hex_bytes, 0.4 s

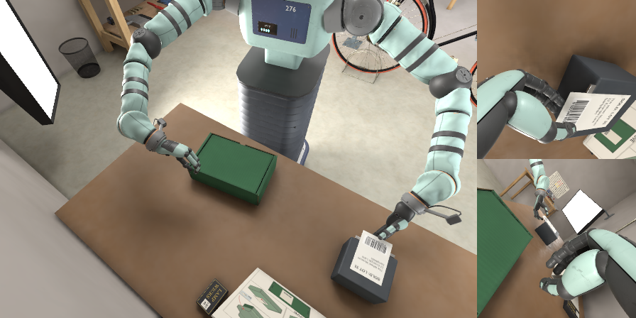R -162 619 389, 35 90 -26, 83 -43 -36, 14, tips 12 26 104, 18 53 106, 4 53 106. L 342 686 196, -84 0 -54, 0 -100 -1, 26, tips 13 -20 105, 18 -58 105, 4 -59 105. Base. Camera 761, -4 83 56, 100 5 0

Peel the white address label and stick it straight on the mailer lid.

8048047FF800800800D2A800800800800800800800800800804806864800800800AD1800800800800800800800800800800800800
